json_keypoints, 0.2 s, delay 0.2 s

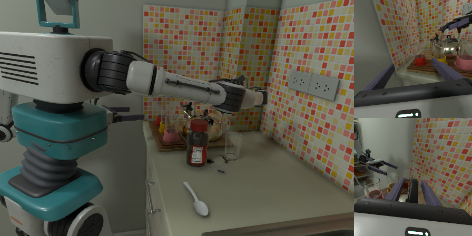R 571 -261 187, 11 97 -19, 99 -11 0, 57. L 436 26 99, 92 -36 -12, -36 -93 -1, 128. Base. Camera -403 -654 437, 84 45 -32, 48 -87 5
{"right": {"points": [557.8, -378.1, 210.3, 532.4, -256.9, 186.9, 609.0, -265.3, 187.0]}, "left": {"points": [325.0, 69.7, 113.6, 408.9, -42.5, 98.2, 462.9, 95.2, 99.0]}, "base": [0.0, 0.0, 0.000]}

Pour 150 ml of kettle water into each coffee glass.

{"right": {"points": [557.8, -378.0, 210.4, 550.1, -258.8, 187.0, 591.3, -263.3, 187.0]}, "left": {"points": [325.1, 69.7, 113.8, 409.0, -42.6, 98.4, 463.0, 95.2, 99.2]}, "base": [-0.2, -0.1, 0.000]}
